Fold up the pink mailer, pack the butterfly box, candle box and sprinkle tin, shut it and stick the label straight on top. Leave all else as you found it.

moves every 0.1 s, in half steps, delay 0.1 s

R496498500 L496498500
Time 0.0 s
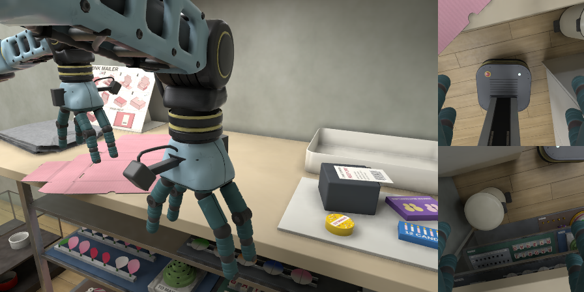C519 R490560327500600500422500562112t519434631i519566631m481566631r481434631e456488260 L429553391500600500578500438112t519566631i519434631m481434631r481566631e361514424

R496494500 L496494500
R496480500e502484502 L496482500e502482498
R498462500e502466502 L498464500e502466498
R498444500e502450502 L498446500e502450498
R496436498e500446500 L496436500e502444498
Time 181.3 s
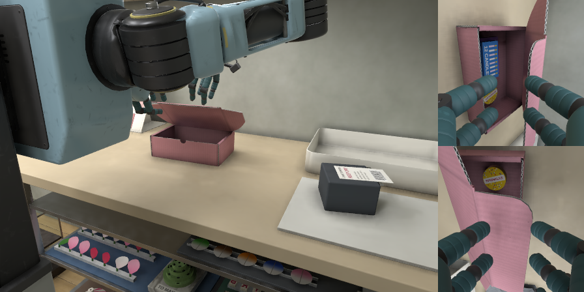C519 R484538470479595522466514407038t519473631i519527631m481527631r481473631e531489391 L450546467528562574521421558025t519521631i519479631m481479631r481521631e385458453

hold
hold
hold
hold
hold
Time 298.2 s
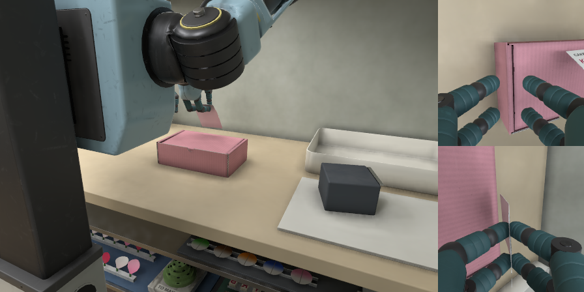C519 R484549477530571563531430564000t519493630i519505631m481506631r481495631e527472412 L453558497538592494582463457021t519519631i519481631m481481631r481519631e360498477

R495546487
R493548487
R492544481
R490536477498500502500 L502500496
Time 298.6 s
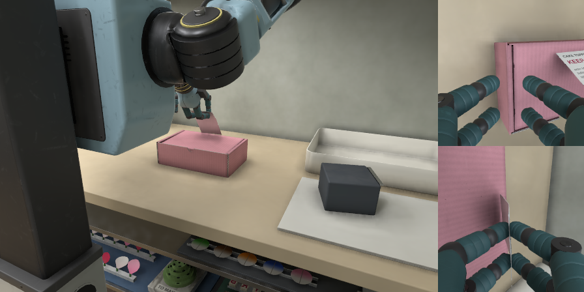C519 R483555476530571563531430564000t519493630i519505631m481506631r481495631e526475415 L453558497538592494582463457021t519519631i519481631m481481631r481519631e360498477

R489536471494500503500 L517500490502500504500
R489538471491500505500 L538504484503500512500
R489544473489500505500 L570508471506500521500
R491546475489500505500 L597512462507498529500
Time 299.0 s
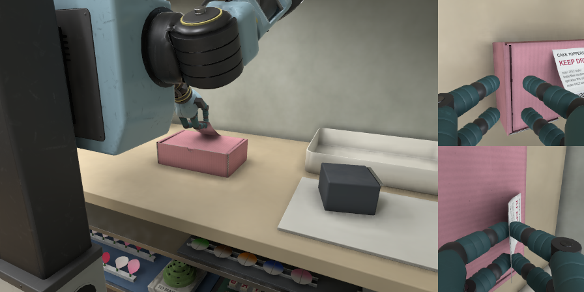C519 R481562472530573562531432566000t519493630i519505631m481506631r481494631e525479417 L455559496536593494583465457021t519519631i519481631m481481631r481519631e363497478

R494542481 L616514454510498535500
R496534485 L622516453510498537500
R497520490 L618518453510498535500
L606524453509498531500
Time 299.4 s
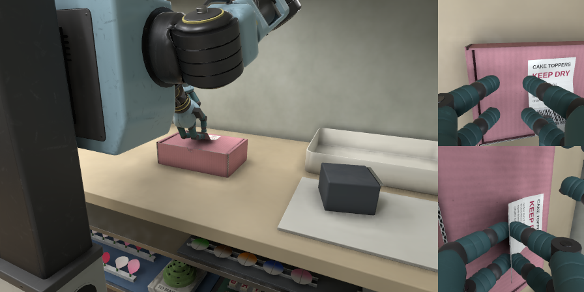C519 R480569469528576558533435569000t519493630i519505631m481506631r481494631e524483419 L469561491520598497588481457021t519519631i519481631m481481631r481519631e388494482

L575538462508500523500
L541552470
L514556483504500504500
L501552490
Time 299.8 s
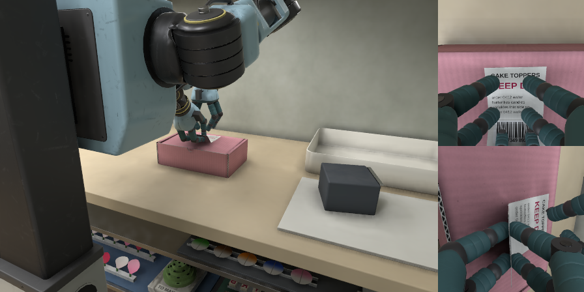C519 R480571468528576558533436569000t519493630i519505631m481506631r481494631e524483420 L486567484502600502590499457021t519519631i519481631m481481631r481519631e410496478

L498538498
L498526498
hold
Lr500502501
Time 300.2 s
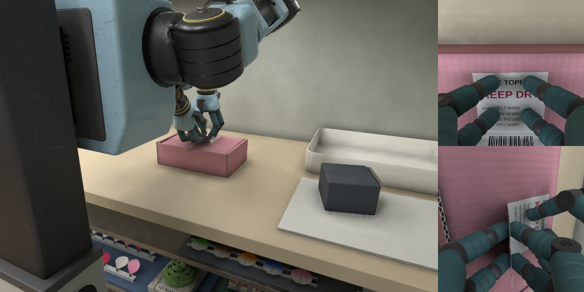C519 R480571468528577558533436569000t519493630i519504631m481505631r481494632e524484420 L487573483502600502590500457021t519519631i519481631m481481630r481518630e412499477

Rr500518490
Lm500500501
Lt500501501
Lr500503502
Rt500495500i500503500m500503500r500497500 Li500499501
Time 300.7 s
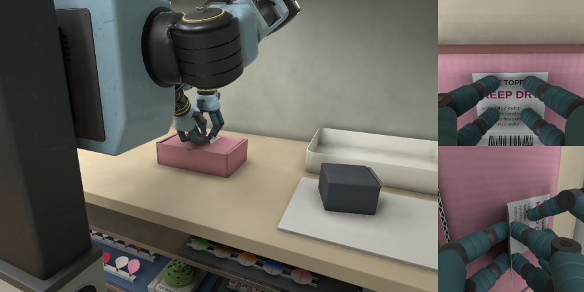C519 R480571468528577558533436569000t519493630i519504631m481505631r481494632e524484420 L487573483502600503590500457021t519519631i519481631m481481630r481518630e412499477

Rt500496499 Lm500500502
Rt500496499 Lr500504502
Rt500496499i500503500m500503500r500497500
Rt500495500i500503500m500503500r500497500 L498518498
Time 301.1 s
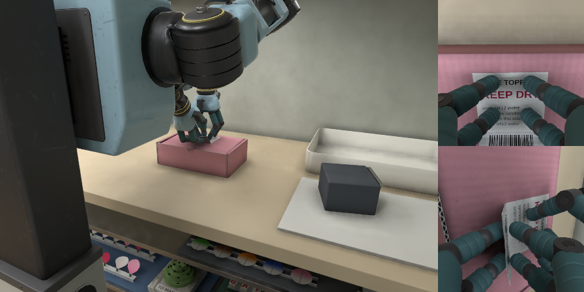C519 R480571468528576558533436569003t518488630i519506631m481507631r481490632e524484420 L487573483502600503590500457021t519519631i519482631m481481631r481518631e412499477

Rt500494500i500503500m500503500 Lt500501500m500500501
Rt500492501i500504500m500504500r500497499
Lr500505501
Li500498501r500505502
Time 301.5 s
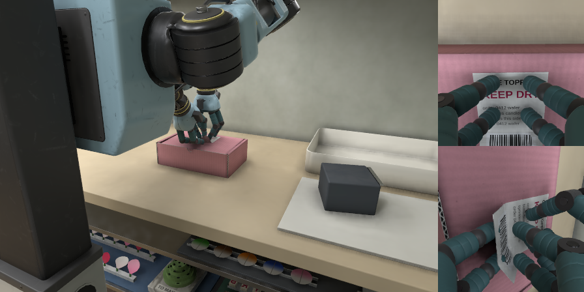C519 R480571468528576558533435569013t518481630i519510631m481510631r481486633e524484420 L487573483501600503590500457021t519519631i519482631m481481631r481518631e412499477

Rt500505501i500505501m500505501r500503499
Rt500504502i500505501m500505501r500506499 Lt500501501
Ri500505501m500505501 Li500497501
Rt501504501i500505501m500505501r500506498
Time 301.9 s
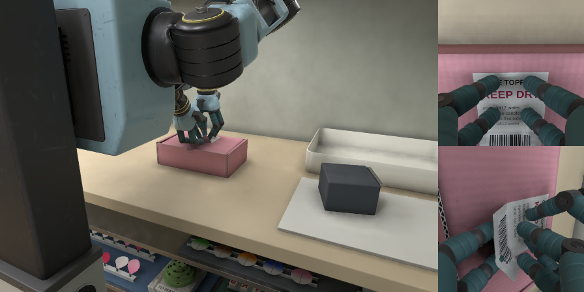C519 R480571468528576558533435569016t518482632i519514631m481515632r481486632e524484420 L487573483501600503590500457021t519519631i519482631m481481631r481518631e412499477

Rt501504500i500505501m500505501r500503499 Lm500499501
Rt501502498i500505500m500505500r500501499 Lr500506501
R498500496498500502500t500499498i500505500m500504500r500498499 Lt500502500
R497500494494500503500t499497499i500504500m500504500r500497499
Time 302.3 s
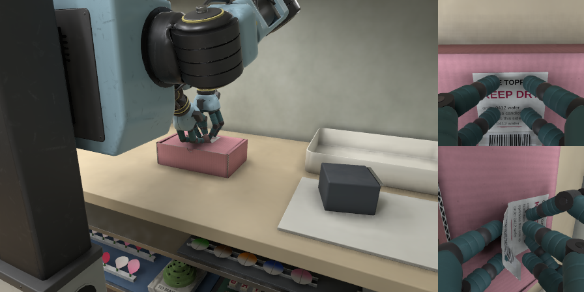C519 R480570468528576558533435569017t519486632i519519632m481520633r481489632e524483420 L487573483502600503590500457021t519519631i519482631m481481631r481518631e412499477

R495500487489500505500i500505500m500505500r500497499
R492496481485500506500r500498500 L498518498i500496501r500506502
R487494474481500510500i500502500
R483492468477500512500
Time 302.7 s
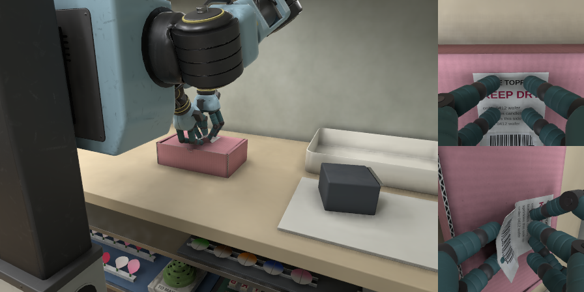C519 R479571467526580555534440572025t518483631i519525632m481525633r481485632e525483419 L487573483501600503590500457021t518519631i519482631m481482631r481519631e412499477

R482490462472502513500r500501499
R482488460468502515500 Li500496501
R482486462468500515500r500501499 Lm500497502
R482484464472500513500r500499499 Lt500500501m500496502
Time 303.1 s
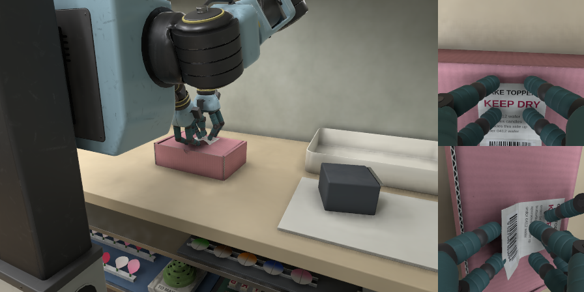C519 R477571463521587545537450578026t518483631i519525632m481526633r481487632e528483417 L487573482502600502590500456022t518520631i519481631m481483631r481520631e412499477

R487486472481500508500r500497499 Lm500495502r500504502
Rr500497499 Lt500499500m500494502
R495492487494502501500 Lr500503502
R498496496i500501500r500497500 Li500498501m500493502
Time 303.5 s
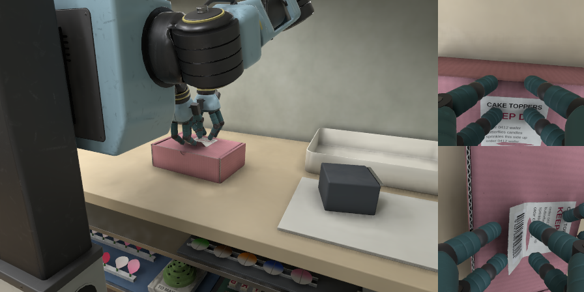C519 R475569457515594532540465585026t518483631i519525632m481526633r481487632e530483416 L487573482502600502590499457024t518520632i519480631m481484631r481521631e412499477

Rt500501500m500500499 Li500499501r500502502
Ri500501499m500501499r500499500 Lm500492502
Ri500501499 Lr500502502
Li500500501m500492502r500502502
